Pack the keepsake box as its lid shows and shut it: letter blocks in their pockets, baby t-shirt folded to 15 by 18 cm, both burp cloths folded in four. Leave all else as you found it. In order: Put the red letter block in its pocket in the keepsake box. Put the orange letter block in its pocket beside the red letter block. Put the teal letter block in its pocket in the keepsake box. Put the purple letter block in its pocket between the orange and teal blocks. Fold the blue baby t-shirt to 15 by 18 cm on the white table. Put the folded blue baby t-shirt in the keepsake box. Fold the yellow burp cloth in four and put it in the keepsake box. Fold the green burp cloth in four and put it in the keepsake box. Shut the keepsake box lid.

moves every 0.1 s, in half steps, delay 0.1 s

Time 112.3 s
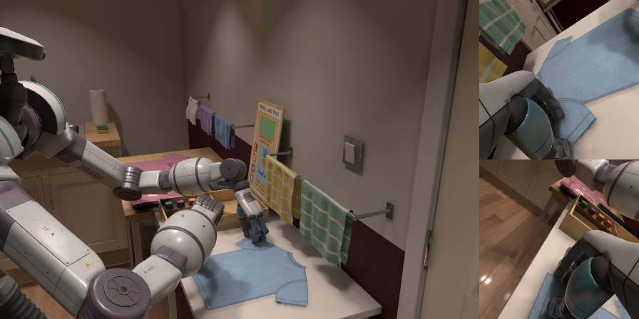C518 R460680546502600504466497594034t521530653i530585654m506585655e436626413 L506681579505600499443503582035t521470653i530414654m506414654e386648633

R502506495t500506500i500496500m500495500 L505506496t500496500i500504500m500504500
R502506495t500505500i500496500m500495500 L504506494t500496500i500504500m500504500
R502506495t501504500i500496500m500495500 Li500504500m500504500
R502506495t501505500i500495500m500495500 L503506497t501496500i500504500m500504500
Rt501505500i500495500m500495500 L505506496t501496500i500504500m500504500
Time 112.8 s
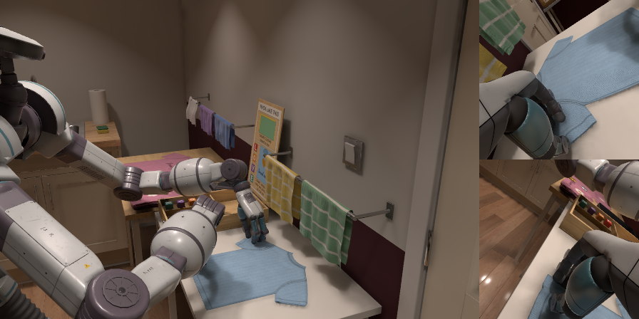C518 R460680544502600504466497594021t521537653i530579654m506577655e436626412 L507681578505600499443503582025t520465653i530420654m506420654e387648632

R503506497t501505500i500495500m500494500 L504506494t501496500i500504500m500504500
R502506495t501505500i500495500m500494500 L504506494t501496500i500504500m500504500
R502506495t500505500i500495500m500494500 L504506494t500496500i500505500m500505500
R503506497t500505500i500495500m500494500 L504508494t500496500i500505500m500505500
R503506497t500505500i500495500m500494500 L504508494t500496500i500505500m500505500
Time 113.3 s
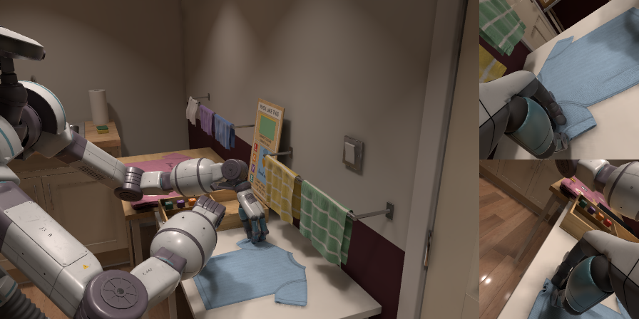C518 R461680543502600504466497594005t521544653i530571655m506568655e436625411 L508681577505600499443503582012t521459653i530427655m506427654e388648631

R502506495t500506500i500494500m500494500 L504506494t501496500i500505500m500505500
Rt500506500i500494500m500495499 Lt501496500i500505500m500505500
R503508497t501503499i500493499m500496499 L503508497t501496500i500506500m500505500
Rt501508498i500493498m500495498 Lt500496500i500506500m500505500
Rt502519494i499487495m501492496 Lt500496500i500506499m500505500
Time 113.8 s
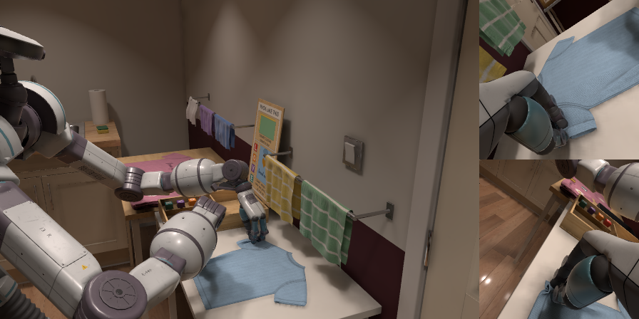C518 R461680542502600504466497594000t521547654i530566656m506563656e435625411 L508681576505600499443503582000t521454653i530434655m506435655e389648631

R502506499t504529489i499481492m501489495 Lt500495500m500504500
Rt504532487i499479491m501488494 Lt501498500m500501500
Lt502488496i499510496m500504498
Lt503477491i499517493m501508496
Lt504470488i498522491m501510495
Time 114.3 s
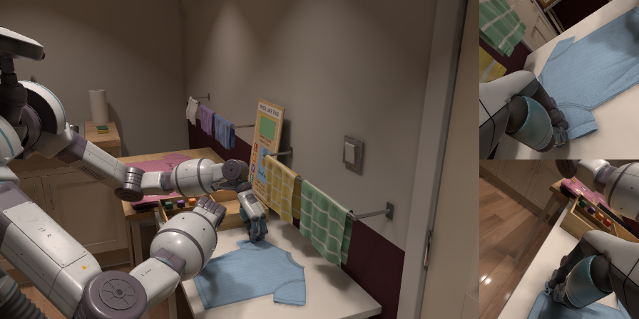C518 R461680542502600504466497594000t521549654i533562655m505561655e435625410 L508681576505600499443503582000t521453654i530437655m506439654e389648630

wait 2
Li497515493
hold
L502506499
R502502499 L501500497
R501500497 L502494495
R501496497 L504484492
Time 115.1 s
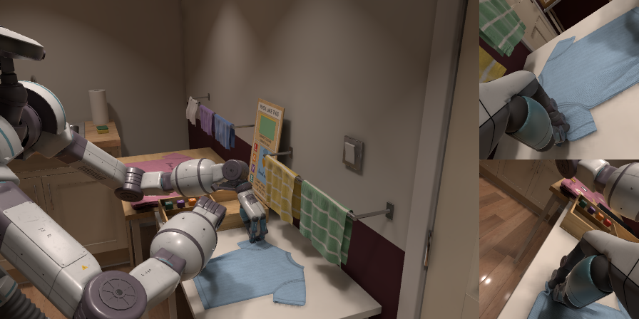C518 R461680542502600504466497594000t521550654i533562655m505561655e435625410 L508681576505600499443503582000t520450653i531442653m505439654e389648630

R501490497502500499500 L505478490
R502488495503500501500 L504476488503502501500
R502490495504500501500 L505480483505502502500
R502494495505500502500 L506480481508504504500
R501496496505500502500 L508482480509506507500
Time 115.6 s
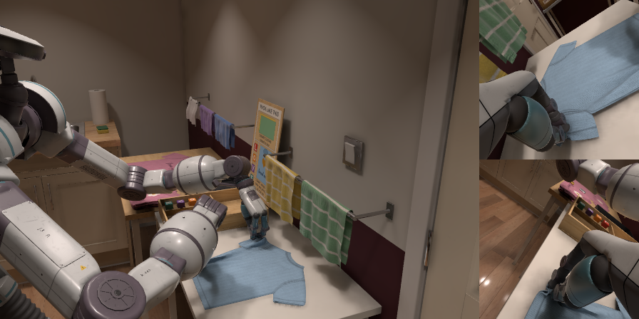C518 R462678541502600506466495594000t521550654i533562655m505561655e435625409 L510676573504600501443502582000t520450653i531442653m505439654e392647630

R501494496507500502500 L508484480511506507500
R501494496507500502500 L508484480511506507500
R502494495508500504500 L507484478511506507500
R502494495508500504500 L507482478509506507500
R502496493507500502500 L508484480509506507500
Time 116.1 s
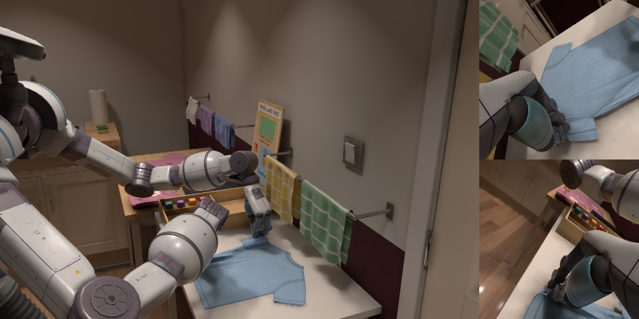C518 R462676540500599512466489593000t521550654i533562655m505561655e433626406 L511671568498599510448491585000t520450653i531442653m505439655e401642626

R502496493505500502500 L508486480510506505500
R502494495505500502500 L507484483510504505500
R501496497 L504488486508504504500
R499498498503500501500 L503490490505502502500
R500498500503500501500 L504496492503502503500
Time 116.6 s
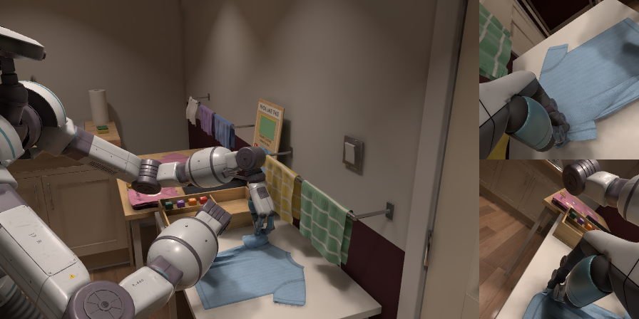C518 R462674539498599517466484593000t521550654i533562655m505561655e431626404 L513667564494598518453481586000t520450653i531442653m505439655e409637622

hold
hold
L498502501
hold
hold
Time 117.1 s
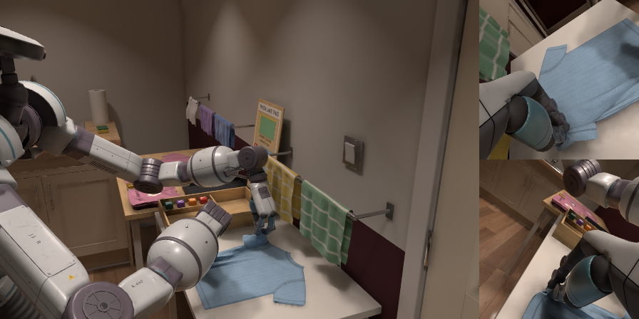C518 R463674539497598518466482592000t521550654i533562655m505561655e431627404 L513666563493598520454479586000t520450653i531442653m505439655e411636621

R499500498503500501500 L501496497502502499500
R498498494504500501500 L504490492503502501500
R499496492507500502500 L505484490505504502500
R499492490508500504500 L506482487508506504500
R500492489508500504500 L506480487510506505500
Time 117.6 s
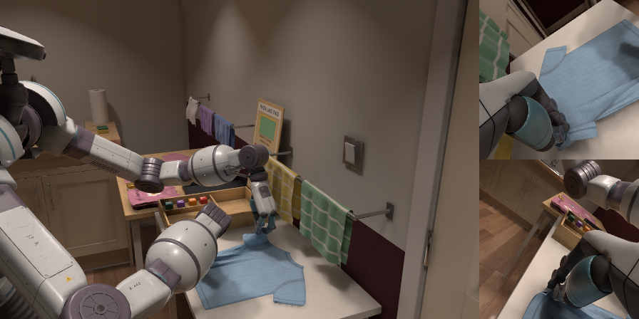C518 R462674538497598521466479592000t521550653i533562655m505561655e429627402 L514665562493597522456477587000t520450653i531442653m505439655e412635620

R499494490510500503500 L507480485508506506500
R499496490510500503500 L507482483508506504500
R500496487510500503500 L508486480510506503500
R502496487510500505500 L507488478512508504500
R500500487510500505500 L509490478510508505500
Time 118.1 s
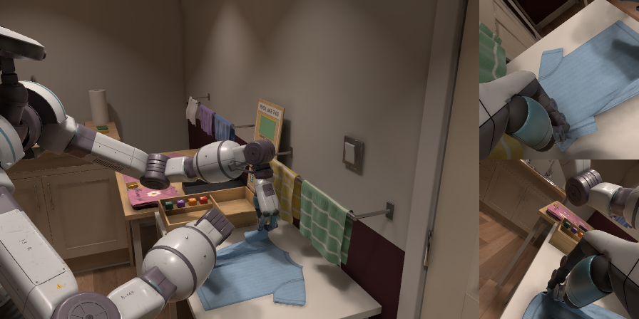C518 R462672536494596529467471590000t521550653i533562655m505561655e425629399 L515660558491595530462468587000t520450653i531442653m505439655e419630616

R502500489510500503500 L508496480510506505500
R501498491508500504500 L507496483508506504500
R500500494505500502500 L504496486505504502500
R501500496504500501500 L503498490504502501500
L502498495502502499500
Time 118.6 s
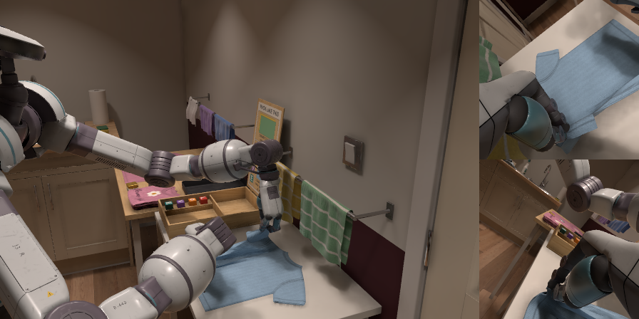C518 R462671533491593536468463587000t521551653i533562655m505561655e422631396 L517658554489592538468460586000t520450653i531442653m505439655e425626610

hold
L500500500
hold
hold
hold
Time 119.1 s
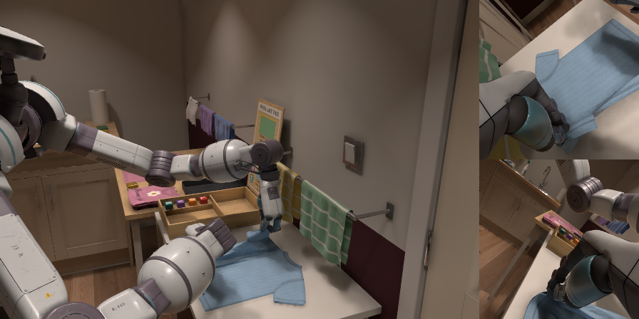C518 R462671533491593537468462587000t521551653i533562655m505561655e421631396 L517658553490591539469460586000t520450653i531442653m505439655e425625609

R501500496503500501500 L502502495503500501500
R502502493505500502500 L504506488505502502500
R503504490505502502500 L506508481508502504500
R502504489508502504500e490502491 L507510478511502502500
R504502488510500503500 L509510476511504502500
R504504488510500503500 L509510476512504504500
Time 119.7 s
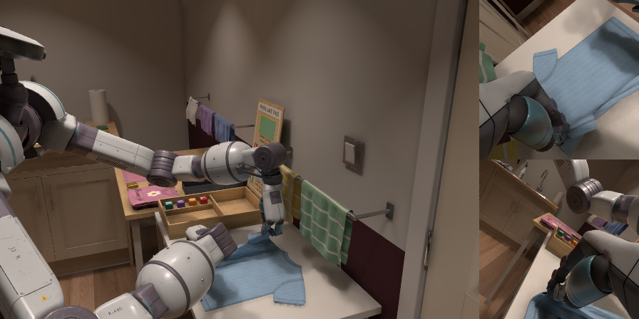C518 R462672532489591541469458585000t521551653i533562655m505561655e419632395 L518659550488589544471454584000t520450653i531442653m505439655e428624605

R502506489510500503500 L509512476512504504500
R502506489508500504500 L509512478511504502500
R503504490508500504500 L507512477510504503500e517482475
R503506490508500504500 L505512479510504503500e516478480
R503508490507500502500 L506516481509504501500e515480482
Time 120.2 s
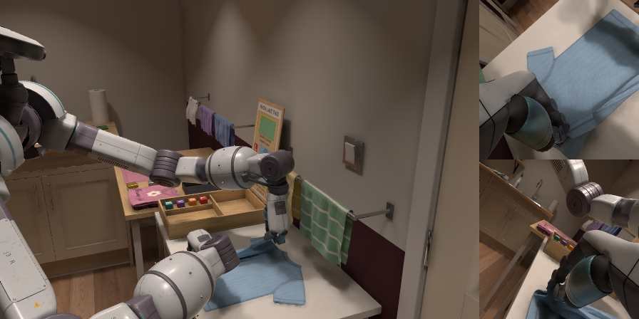C518 R463672529486587548470450582000t521551653i533562655m505561655e415635393 L520662544487584553475445580000t520450653i531442653m505439655e433620597

R501508491507500502500 L507520483507502502500e513484483
R502506493505500502500 L507520483507502502500e512488479
R502508493505500502500 L505520483507504502500
R504506492505500502500 L507518483509504501500
R501508491505500502500 L505518483507504502500
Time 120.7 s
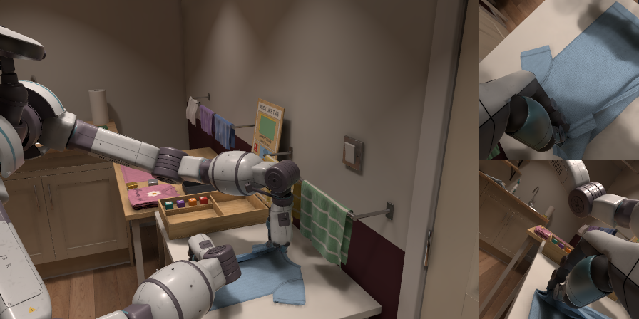C518 R464674527485584553471445579000t521551653i533562655m505561655e413637393 L522667540487579560479439576000t520450653i531442653m505439655e437616591

R502506493505500502500 L505516483507502502500
R502506493504500501500 L504516488507502502500
R503504497 L503512490
R501504497503500501500 L502508493502502499500
hold
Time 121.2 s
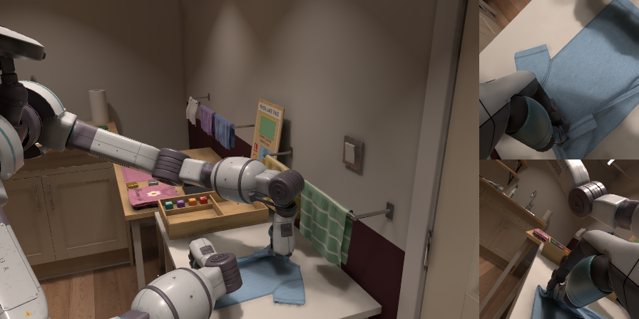C518 R464676525484581556472442576000t521551653i533562655m505561655e410639393 L523671536487575565482434573000t520450653i531442653m505439655e438615584

hold
L500500500
hold
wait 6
R498502501 L501504502
R499502503 L501506502
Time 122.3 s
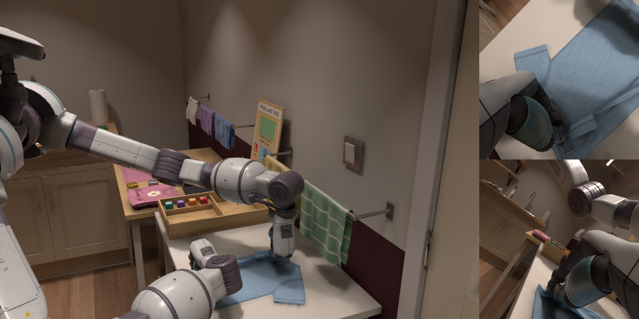C518 R464676525483581557472441576000t521551653i533562655m505561655e410640393 L523672536488575565482434572000t520450653i531442653m505439655e438615584

R498504505 L501510502
R498504507 L501510502
R498506505 L501512502
R498506505 L501512502
R498506507 L501512502
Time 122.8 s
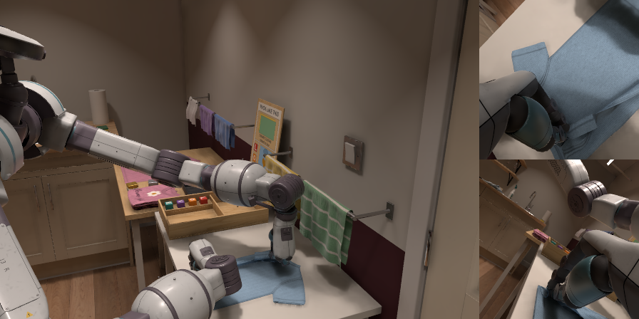C518 R464677526483581557472441576000t521551653i533562655m505561655e410640394 L523674537487575565482434572000t520450653i531442653m505439655e438616584

R498504507 L499510504
R498504507 L501510504
R498506507 L501512504
R498506505 L501510502
R499504503 L501508502
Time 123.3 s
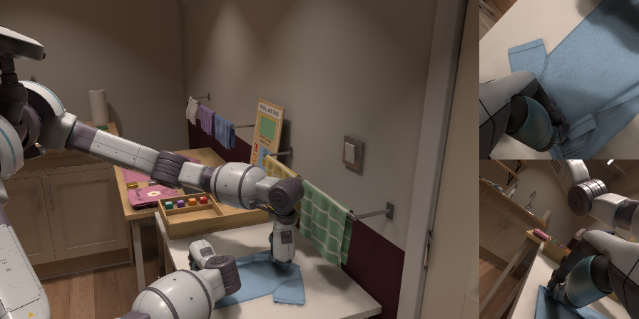C518 R464678528483581557472441576000t521551653i533562655m505561655e410641395 L524677537488575565482434572000t520450653i531442653m505439655e438617584

R499502503 L501506502
R499502504 L501506502
R499502503
hold
R500502500
hold
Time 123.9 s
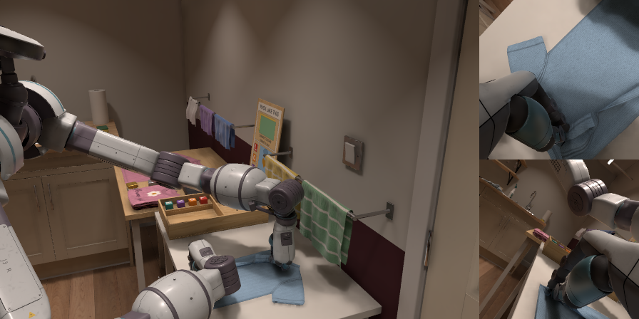C518 R463679529483581557472441576000t521551653i533562655m505561655e410642396 L524679538488575565482434572000t520450653i531442653m505439655e437618584

hold
L500500500
R500502500
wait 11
R500500500495500498500t504526489i495485493m501492495 L500498500496500499500t505475490i497513494m501508495
R501498497490500497500t502511495i496496497m501502498 L501496497491500499500t503489495i498502498m501498498
R501496497488500496500t502491499i499513500m501510498 L502496499487500498500t502508499i501486501m501487500
R501496497488500496500t502479501i501519500m501516500 L501496497486500496500t504517501i503477501m501483500
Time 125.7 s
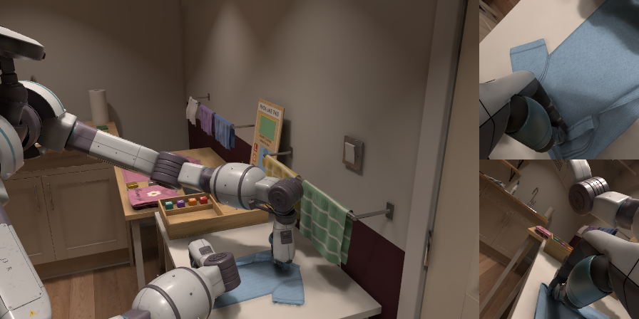C518 R463679528484583553472445578000t519552652i529566655m505564654e411640395 L524678537488577562481437575000t518450652i527439654m506436655e437618585

R503494497488500496500t502477501i500519499m501515499e518476492 L499496498486500496500t504521502i501478501m500485499
R501496497488500496500t500485501i500512500m500515501 L501496497486500496500t501513501m500488500
R501498496488500496500t500489501i500503500m500508501 L502496499486500496500t500504500
R501500496488500496500t500492501 L502496499488500496500
R503498497488500496500t500492501 L501496497489500498500
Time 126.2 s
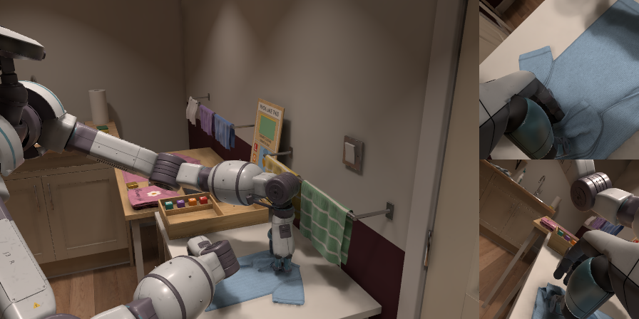C518 R464677527488589544470455584030t521534652i530585655m506584654e415635393 L524677536491585552479448583032t522469653i529416655m506416654e434621590

R501498497488500496500t500493501 L501498497487500498500
R501496497488500496500 L501496497486500496500
R503496497490500495500 L501496497488500496500
R501498497493500498500t500499500 L502498499493500498500
Rt500501500 L500500500
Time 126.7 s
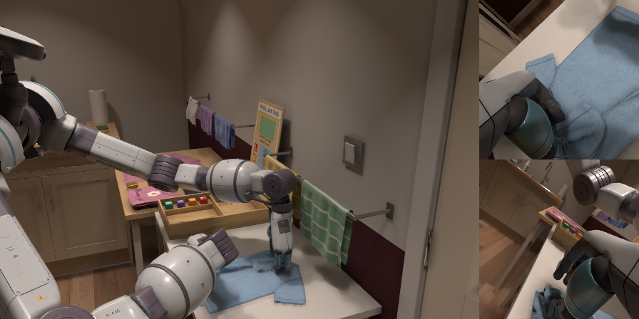C518 R464677526492593535468465588037t521527653i530584655m506584655e419631393 L524676535493590543478457587032t521469653i530416655m506416654e432624594

Rt500504500
R500500500t500504500
Rt500504500
Rt500502500
hold
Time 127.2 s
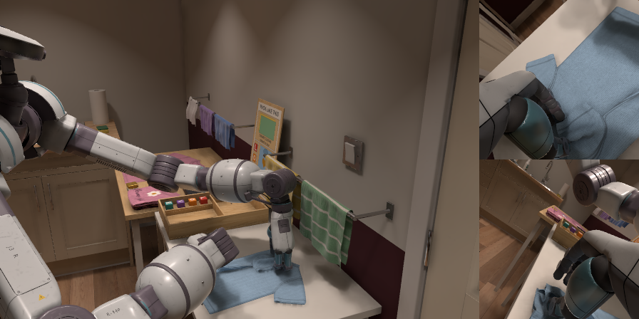C518 R464677526492594534468466588032t522531653i530584655m506584655e419630393 L524676535493591542478458588032t521469653i530416655m506416654e432624594

R498500501
hold
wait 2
R502500495497500499500 L502500495495500498500
R504500488492500496500 L504500488489500498500
R508500480485500494500 L506502481484500497500
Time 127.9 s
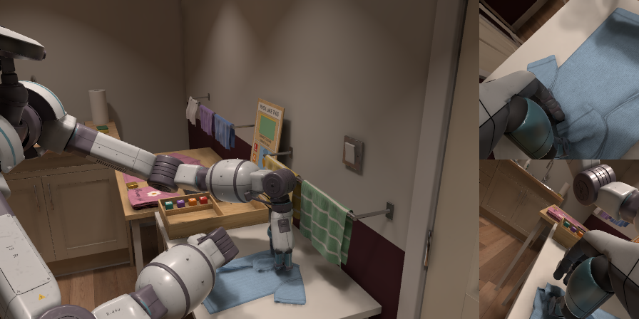C518 R465677525492594532468467589032t522532653i530584655m506584655e419630392 L525676534494592540477460589032t521469653i530416655m506416654e432625594

R509502476483498493500 L509500476479500495500
R510500473483498493500e516470490 L510500475477500493500
R510500473483500495500e514470491 L510500475477500495500
R510498473481500494500 L509500476479500495500
R510496473483500495500 L507494477478500493500
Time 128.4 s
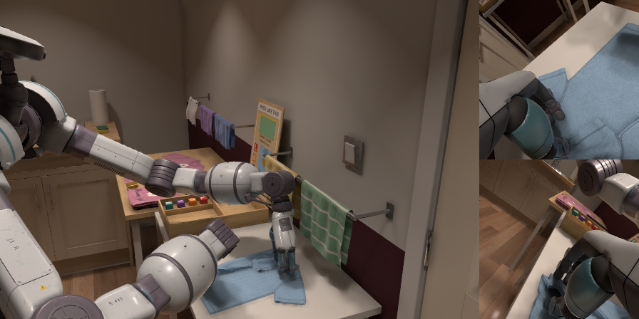C518 R467677519497598519466481592032t522532653i530584655m506584655e422623390 L527677528497597524476476594032t521469653i529416655m506416654e429628594

R509486478488502496500 L500490483483498495500
R508480480493502498500 L498482488489498498500
R509474482496502499500 L497476491492498496500
R509476482496502499500 L495476491493496498500
R509476484 L493476492493496498500e494502515
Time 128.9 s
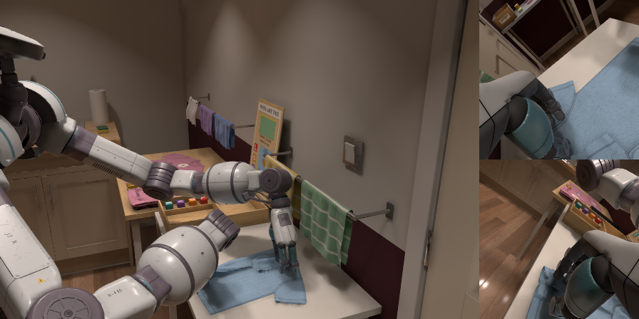C518 R470673512500600509467491594032t522532653i530584655m506584655e424618388 L527672523501600510474491596032t521469653i529416655m506416654e427632595

R509474484497500499500 L494476494493496498500
R509474484496502499500 L494478494493496498500
R509474484496502499500 L493478492493496498500
R507478485497502499500 L495480491493498498500
R506480487497502499500 L495482493495498498500
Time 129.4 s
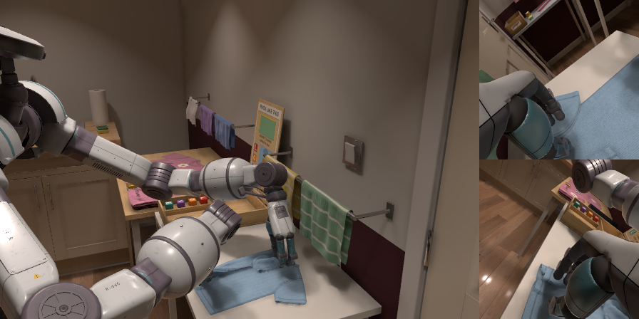C518 R472667508501600506468494595032t522532653i530584655m506584655e424614386 L526667521502600504470497595032t521469653i529416655m506416654e425633598

R504484492 L498486494496498499500
R502490495 L499490496
R503496497
hold
R500500500
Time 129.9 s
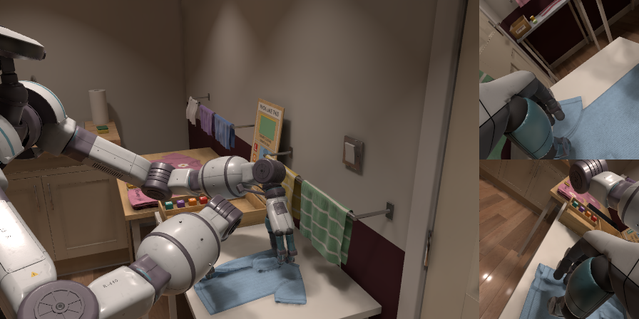C518 R473663506502600505469496595032t522532653i530584655m506584655e424612384 L525663519503600501469500595032t521469653i529416655m506416654e425633598

hold
R501500497t500498500i500502500m500501500 L496498501500498500500t500499500i500501500m500501500
R510498486m500502500 L487496505497492499500
R522496471 L478492510497484499500
R534494457500502500500e495482485 L464488517498476501500
R543492447 L453484518498470501500
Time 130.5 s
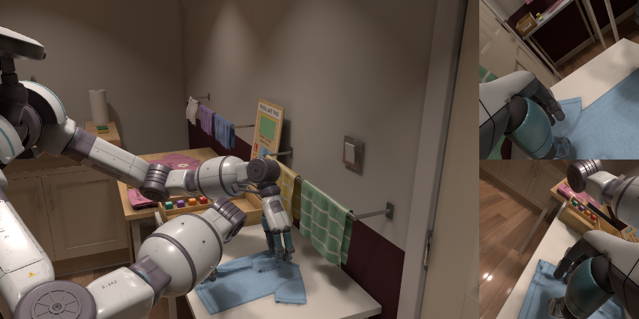C518 R476663502502600505469496595036t522530653i530586655m506586655e424612383 L522662521503600500462501592031t521468653i529417655m506416654e422635601

R546490444 L450484520498468501500
R547492441498502501500 L450484520496468501500
R549490441 L450482520496468501500
R548492443499502498500 L451484517498468501500
R549492445499502498500 L452486515498466501500
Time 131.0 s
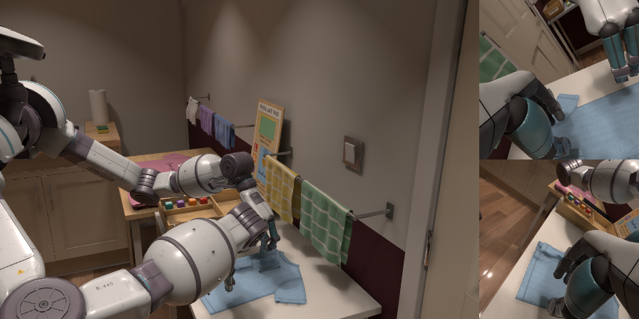C518 R488660486502600505471496595036t522530653i530586655m506586655e422608380 L509657526503600499436503577031t521468653i529417655m506416654e410643611

R550492449e506484498 L453486510498466501500
R550494461498502501500 L455488503498468501500
R550496474 L458492495498468501500
R544498487500502500500 L463498490498468501500
R541496496499502498500 L467498484500468500500
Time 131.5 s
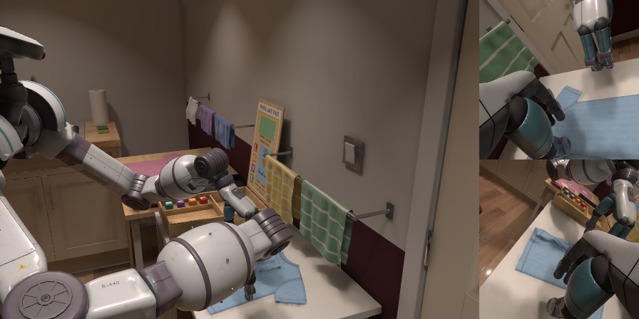C518 R501659476502600505472496596036t522530653i530586655m506586655e424605380 L497654527504600498416504554031t521468653i529417655m506416654e401650614

R537498502 L468500481501468502500
R538500506 L469502479501468502500
R540502511500502500500 L472502474503468501500
R543500513 L472502469502466499500
R541500515499502498500e527494529 L472504469502466499500
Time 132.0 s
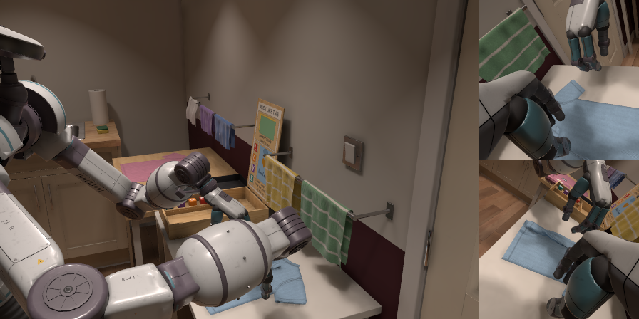C518 R512658478502600505473496596036t522530653i530586655m506586655e429606387 L489654521504600499404504526031t521468653i529417655m506416654e397656607

R541500515499502498500 L472504469500468500500
R538500517 L474504469500468500500
R538500517500502500500 L476506466502468499500e507512453
R534504518 L479508465503468501500e519498464
R533504520499502498500 L485508463503468501500e527490469
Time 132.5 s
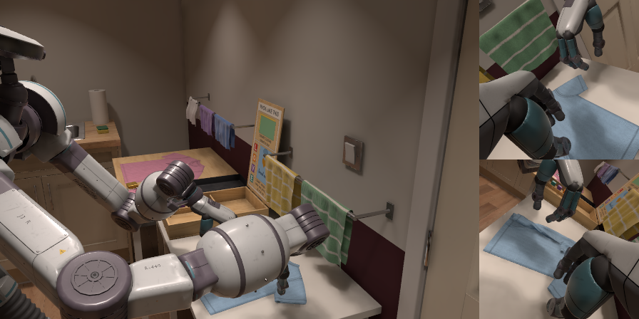C518 R522658482502600505475496597036t522530653i530586655m506586655e437606396 L482656513504600500400504496031t521468653i529417655m506416654e397662595

R537506527499502498500 L485512452503468501500e525494451
R540510535499504498500 L485516439503470501500e519502428
R536514543 L492520429503472501500e516504412
R530514545499504498500 L500522426504474501500e515500410
R523512541 L502520434504476501500e508500415
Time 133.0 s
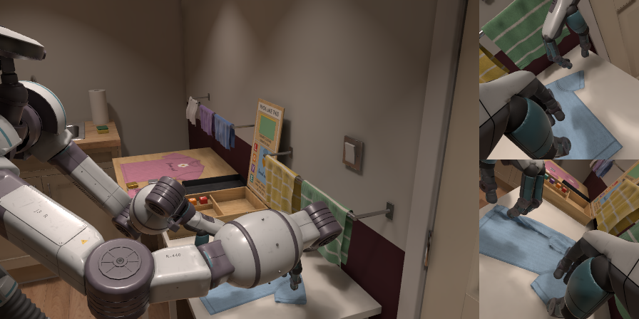C518 R532661491502600505477496597036t522530653i530586655m506586655e443606407 L479659499503600502405503468031t521468653i529417655m506416654e402661579

R518510534500502500500 L504518444503480501500e490510410
R513508525500502500500 L502514457502486499500e475518416
R509506520 L500510468502490499500e472518431
R505502509 L499504485e483510464
L501502496
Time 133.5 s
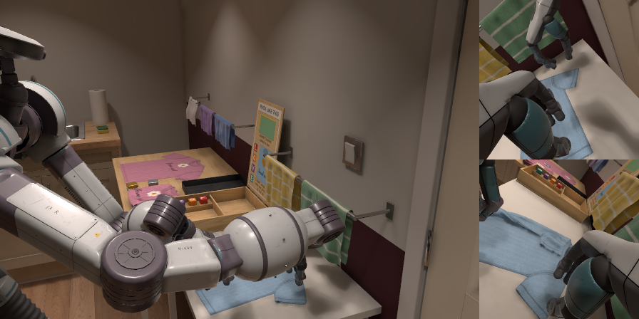C518 R536663498502600505479496598036t522530653i530586655m506586655e447607415 L480663487501600505411503455031t521468653i529417655m506416654e399664558

hold
hold
hold
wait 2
R501500497
hold
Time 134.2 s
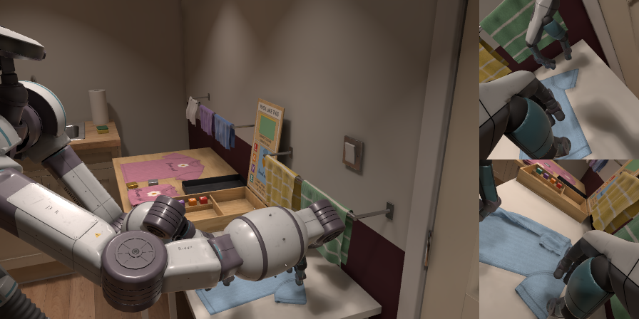C518 R536663498503600505479496598036t522530653i530586655m506586655e447607416 L480663487502600505411504455031t521468653i529417655m506416654e399664556

hold
hold
R501508502t500501500m500499500 L499508498t500497500i500504500m500503500e502498506
R503516501500502500500t500506499i500497499m500498499 L499516498t500496500i500505500m500505500e507496514
R503526503t500502500i500498500m500498500 L501524497t500496500e511494526
R506530504500502500500t500503500m500499500 L501530497498500501500m500501500e516492533
